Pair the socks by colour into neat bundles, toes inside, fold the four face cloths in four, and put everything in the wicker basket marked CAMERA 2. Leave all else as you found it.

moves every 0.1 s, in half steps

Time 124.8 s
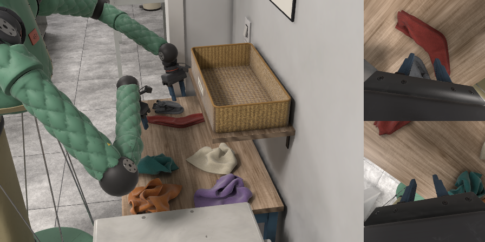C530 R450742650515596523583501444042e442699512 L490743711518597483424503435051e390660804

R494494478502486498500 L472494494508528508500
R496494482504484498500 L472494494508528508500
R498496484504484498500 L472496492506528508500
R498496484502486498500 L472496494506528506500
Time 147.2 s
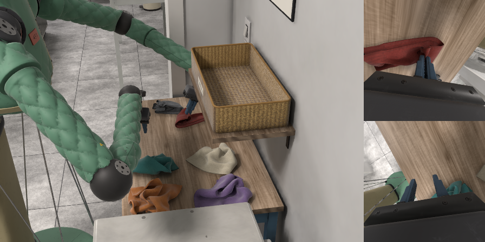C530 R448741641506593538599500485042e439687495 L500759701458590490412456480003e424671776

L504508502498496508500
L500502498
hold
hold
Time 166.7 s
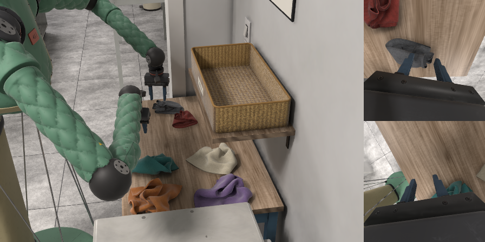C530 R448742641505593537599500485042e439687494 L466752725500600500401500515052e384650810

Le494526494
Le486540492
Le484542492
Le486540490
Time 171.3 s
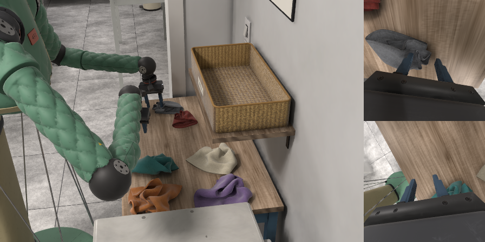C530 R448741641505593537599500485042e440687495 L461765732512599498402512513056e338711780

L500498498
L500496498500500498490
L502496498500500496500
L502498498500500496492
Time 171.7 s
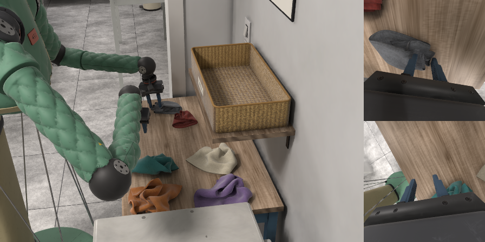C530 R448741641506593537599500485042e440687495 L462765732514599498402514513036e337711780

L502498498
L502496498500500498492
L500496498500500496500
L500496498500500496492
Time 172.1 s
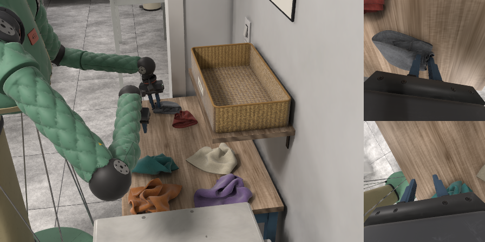C530 R448741641505593537599500485042e440687495 L462765732516599498402516513020e336711780

L500496498498500496500
L500496498498500496495
L500496498500500496500
L500496498500500496494
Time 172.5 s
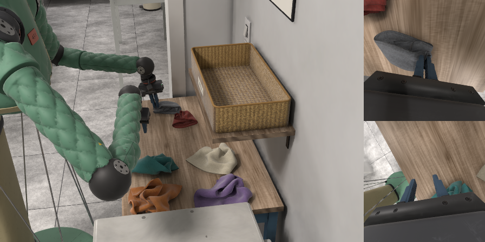C530 R448741641506593537599500485042e440687495 L463765732519598497403519513006e335711780

L500496498
L500496498500500498500
hold
L498498498
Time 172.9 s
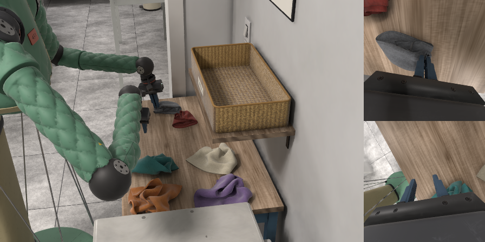C530 R448741641506593537599500485042e440687495 L463765731520598497403520513004e335711780

hold
hold
L498490498500498500500
L500482498e508506492
L502474498500498498500
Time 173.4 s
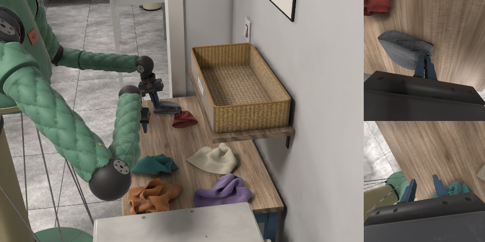C530 R448741641506593537599500485042e440687495 L463763731520598497403520512004e335711780

L504468498500496498500
L506466498502496500500
L508466498502496502500
L512468498500494502500
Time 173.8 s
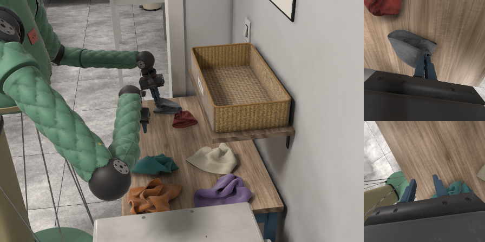C530 R448741641506593537599500485042e439687495 L465756731520598498402520509004e337711781

L514470498500492502500
L514472496500490504500
L518470498500490504500
L520472498500490504500
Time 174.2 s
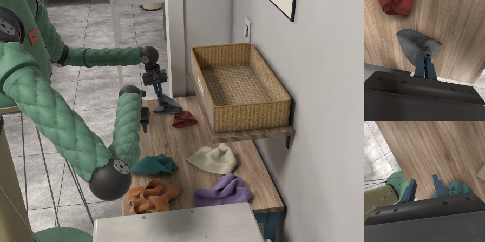C530 R448741641506593537599500485042e439687495 L469751731518598499402518502004e342712779

L522474498500490504500e542516482
L524476498500492504500
L528476498500492504500
L524480500502492504500
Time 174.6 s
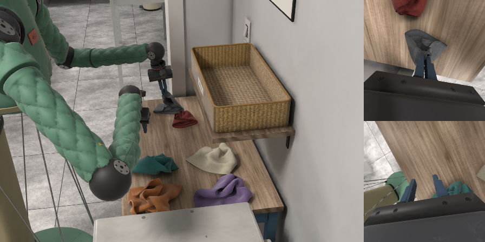C530 R448741641506593537599500485042e440687495 L474746731515599500401515496004e350714777

L516486498502494502500
L506492498
hold
hold
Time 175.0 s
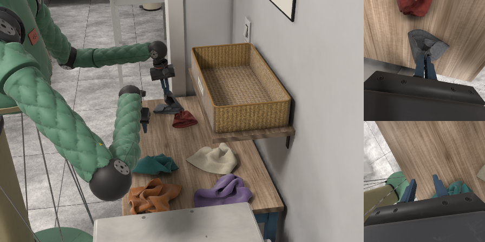C530 R448741641506593537599500485042e440687495 L476745731514599501401514495004e353714776

hold
L508492498500496502500
L520486500498492504500
L532482500498488504500
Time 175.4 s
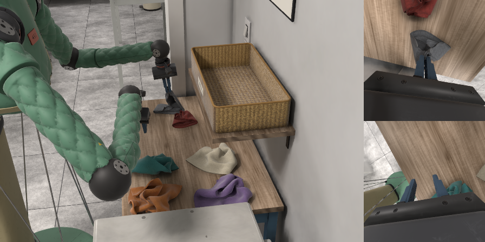C530 R448741641506593537599500485042e440687495 L479744732512599501401512491004e356715775

L538480502500486506500
L542482502500486506500
L542486504500486506500e560510470
L540490504500484506500
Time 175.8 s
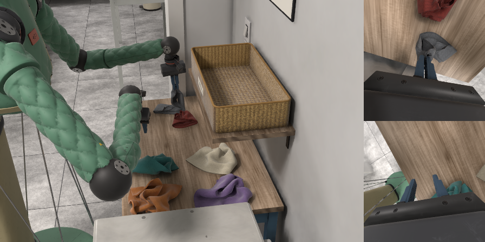C530 R448742641505593537599500485042e440687495 L488741733507600501402507480004e366716771

L540492502500484506500
L540496504500486506500
L542500504498488504500
L540506504498490502500
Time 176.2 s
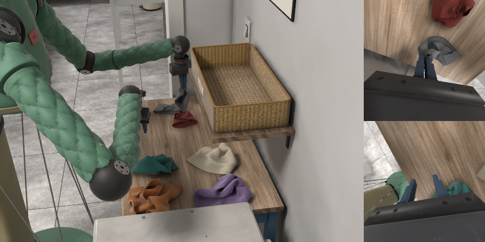C530 R448741641506593537599500485042e440687495 L498742734503600501404503471004e376717766

L540510506500490502500
L538516506500490504500
L538518508500490504500
L532518506500490502500
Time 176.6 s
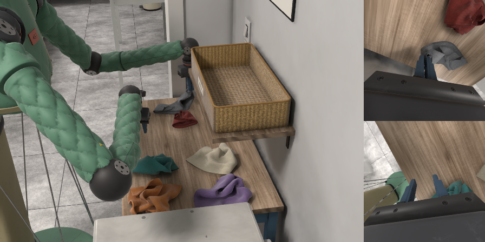C530 R448741641506593537599500485042e440687495 L506746736500600500407500464004e384717762

L522512502
L508506500500496500500
L502500500500498500500
L498496500
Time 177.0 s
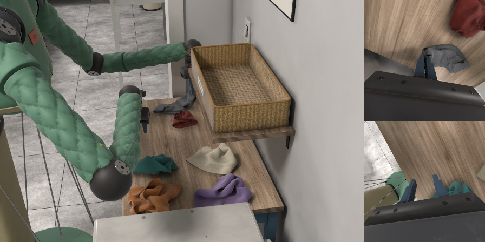C530 R448741641506593538599500485042e440687495 L508748736500600500408500462004e386717761

hold
hold
hold
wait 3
L504502500500498500500
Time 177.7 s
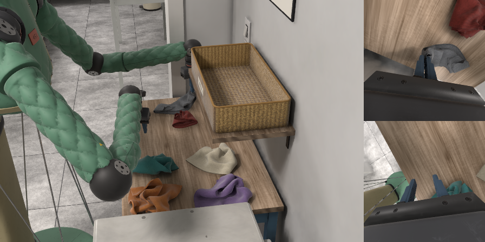C530 R448741641506593538599500485042e440687495 L508748736500600500408500462004e386717761

L512510502500496500500
L518518504500496500500
L522522506500494500500
L522526506500492500500
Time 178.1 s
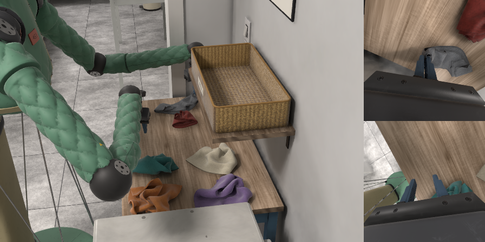C530 R448741641505593537599500485042e440687495 L513752737499600500409499458004e389717759

L520528506500492500500
L518528506500494500500
L516528506500494500500
L514530506498494502500
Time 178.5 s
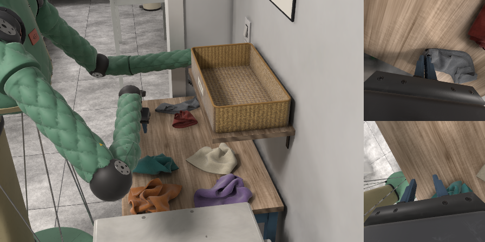C530 R448741641506593538599500485042e440687495 L517759739499600499411499454004e392717756

L512530506498496502500e524502476
L508524504500498502500e520502478
L504518502500498502500
L500508502
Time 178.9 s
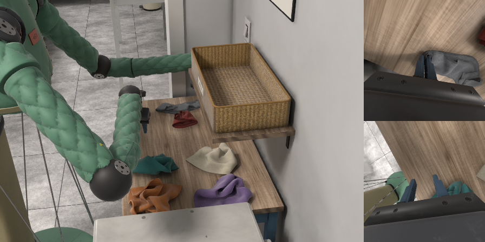C530 R448741641506593538599500485042e439687495 L519765740497600498412496453004e394718753

hold
hold
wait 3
L500498500500498500510
L502500502500500500516
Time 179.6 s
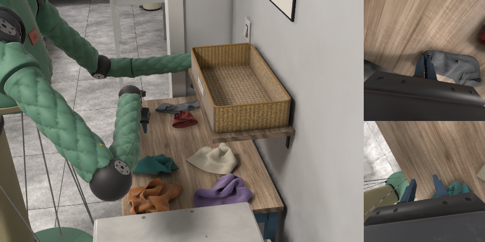C530 R448741641505593538599500485042e439687495 L519765740497600498412496452004e394718753

L504500502
L502496502500500500522
L500490500500502498500
L496480496502504498504
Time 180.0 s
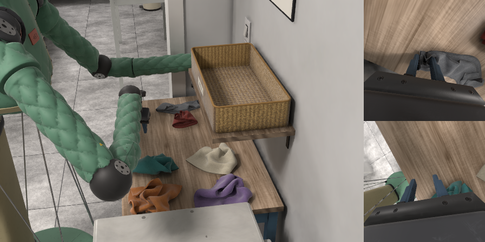C530 R448741641505593538599500485042e439687495 L520765741497600498412497453029e395717753

L492460492502506496500
L490444490502510496500
L482446488502514496500
L474460482500520498504
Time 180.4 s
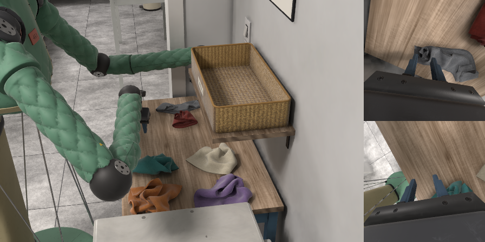C530 R448741641506593538599500485042e439687495 L518756739500600500408500460033e393716757

L460472478500526500500
L446474474500528500500
L432478472500530500500
L426482474500530500503
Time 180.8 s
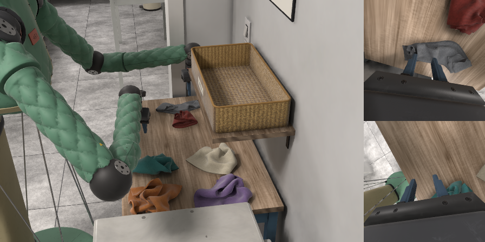C530 R448741641505593538599500485042e439687495 L507751734501600500402501479037e385716763

L424486474500530502500e456502522
L426490480500528502500
L430496484498530498500
L434498488498530496500
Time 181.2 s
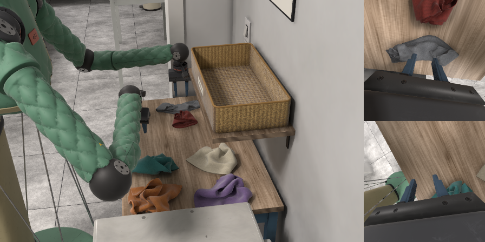C530 R448741641505593538599500485042e439687495 L492749730501600500400501501040e373715770

L436502490498528496500
L434506490498528496503
L436508492500528496500
L440510492500528496500e452488526
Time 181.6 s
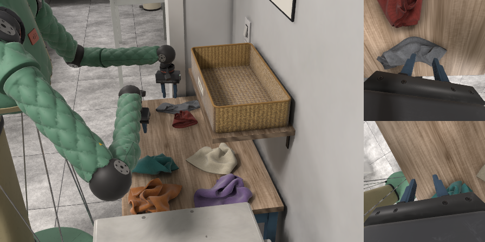C530 R448741641506593538599500485042e439687495 L478751728504600499403505522043e360711778

L450510492498524496500
L464508494498518496500
L480502496
L492498498
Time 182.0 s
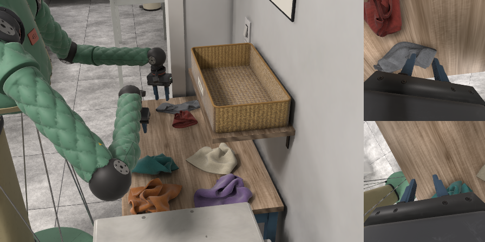C530 R448741641506593537599500485042e440687495 L470753727507600497407507535043e353709782

hold
hold
L494506508500502498500
L488516518498502494500
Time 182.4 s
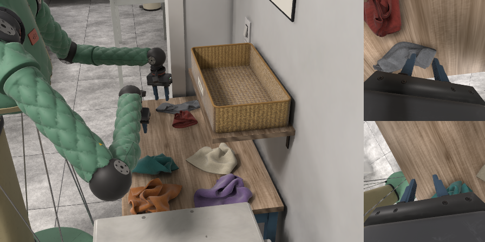C530 R448742641505593538599500485042e440687495 L470753728507600497407508536043e352709782

L484524526496502490500
L484530530496504488500
L488532522496504488500
L494528508496502492500
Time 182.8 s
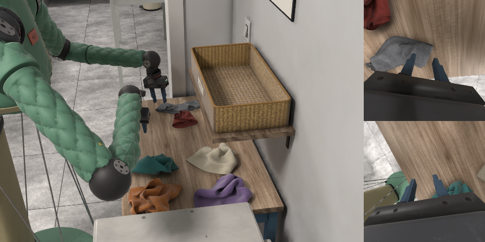C530 R448741641506593537599500485042e440687495 L467760733515599494409516537043e343706785

L498524500e492512488
L498522498500500498500e500514486
L498520498e502512488
L498518500
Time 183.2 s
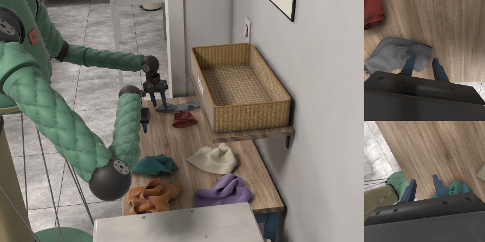C530 R448742641505593537599500485042e439687494 L467766733516598493409518538043e341708784

L498512498
L498506498
hold
L498502498
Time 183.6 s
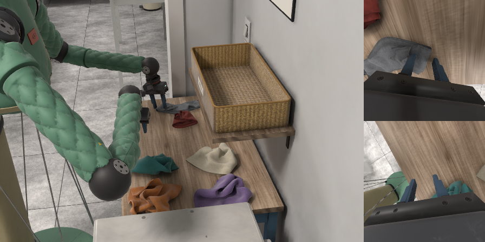C530 R448741641506593537599500485042e440687495 L467767733516598493409518538043e340708783

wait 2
L498502498500500500497
L498502498500500500492
L502502496500500498500
L506500496498500494494
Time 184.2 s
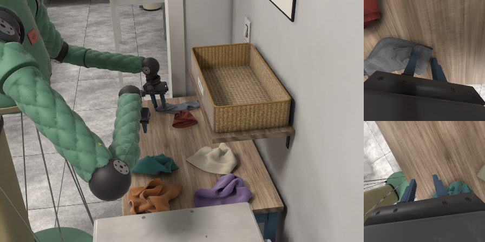C530 R448741641506593537599500485042e440687495 L467768733516598493409518538035e341708783

L506500494496500490500
L504500496496500488493
L506502494494500486500
L506502494494500486493
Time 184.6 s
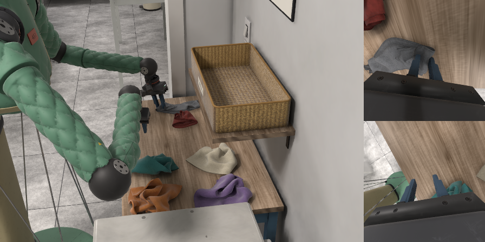C530 R448741641506593538599500485042e440687495 L469767733524597490411526537023e337708783

L508504494496500490500
L506504494498500496493
L510506494
L506504494
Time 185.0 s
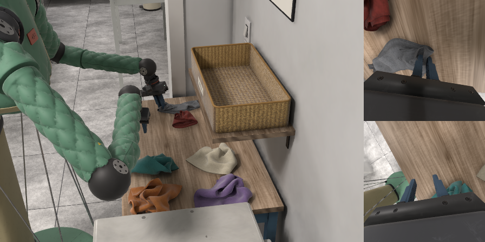C530 R448741641506593537599500485042e440687495 L470768732528595488412530537011e337709783

L504504496500500498496
L500504496500500498496
L498504498500500500500
hold
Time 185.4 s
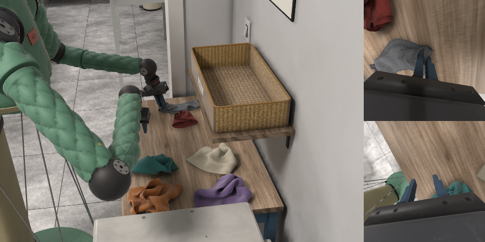C530 R448741641506593537599500485042e440687495 L471768732529595488412531537007e337709782

hold
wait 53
L498498498502498502500
L498490498502498504500
L500482496502496506500
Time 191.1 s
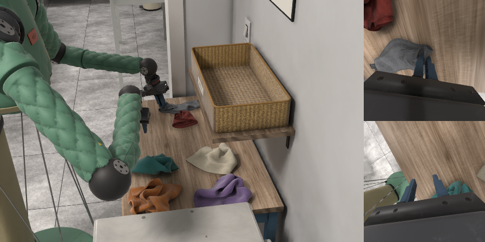C530 R448742641505593537599500485042e440687495 L471767732528595489411530536007e337709782

L502474496504494508500e528508492
L506470496504492510500e532512488
L508470496504492510500
L510474496504488512500
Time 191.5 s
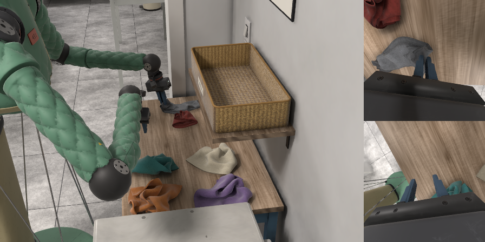C530 R448741641506593537599500485042e440687495 L473761731521597493408522531006e342710781

L514478496504484514500
L518478496504484516500
L522476498504484516500
L522480498504482514500
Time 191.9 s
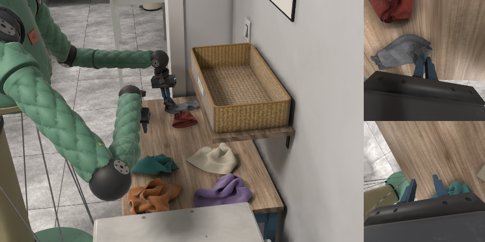C530 R448741641506593537599500485042e440687495 L477757731511599497403511520006e352712778

L522482496504482514500
L522484496502484516500
L522486498502484516500
L524486500502482516500
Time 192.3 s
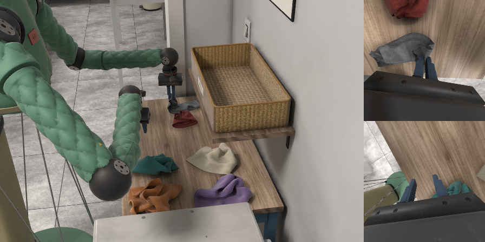C530 R448741641506593537599500485042e440687495 L482755731500600500400500507006e363714774

L524488500502482514500
L520490500500486512500
L514494500500490510500e542494492
L506496498e528492500
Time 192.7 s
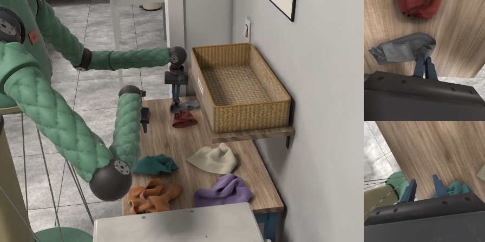C530 R448741641505593537599500485042e440687495 L486754731491600500400491498006e371715771

hold
hold
hold
hold
L504498498500496502500e520494498
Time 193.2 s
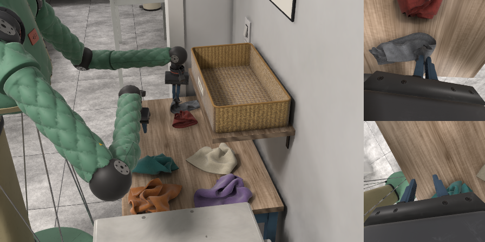C530 R448741641506593537599500485042e440687495 L486754731491600499400491498006e372714771

L510500498500494504500e530488502
L516500500500492508500e540488498
L518504500500488510500e544490494
L520504500500486510500e546488492
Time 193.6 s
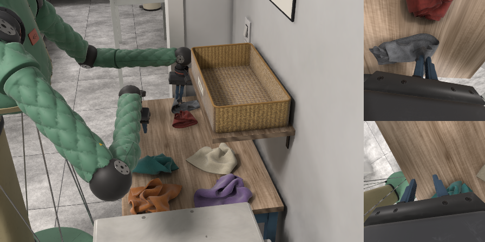C530 R448742641505593537599500485042e440687495 L490755732485599499402485490006e378711772

L518506500500488510500e544488492
L518506500498490510500e542490492
L514510500498490510500e540490492
L514512500498490510500e538488492
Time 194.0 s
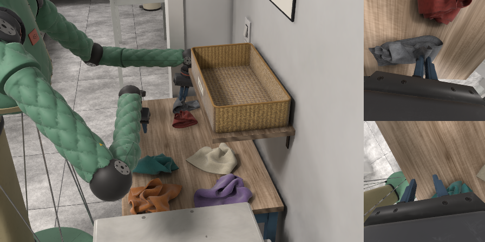C530 R448741641506593537599500485042e440687495 L494757732478597496404477483006e385709772

L512516500498492510500e536488490
L510518502500494506500e532490494
L506518502500496504500e526490496
L504514502e520494494
